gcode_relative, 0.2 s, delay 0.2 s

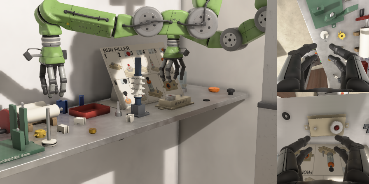R 488 -195 122, 0 1 -100, 10 99 1, 65, tips 18 -41 147, 18 40 147, -18 40 146, -18 -40 146. L 466 544 182, 0 -1 -100, 93 -38 0, 32, tips 18 24 146, 18 -24 147, -18 -24 147, -18 24 147. Base. Camera -594 1458 466, 60 -77 -20, -79 -61 0

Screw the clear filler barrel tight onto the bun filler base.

T1 G91 G1 X9.1 Y-51.9 Z14.2 A0.0 B-0.2 C14.4 S65.9
T2 G91 G1 X0.0 Y-0.4 Z0.2 A0.0 B0.0 C0.0 S31.6
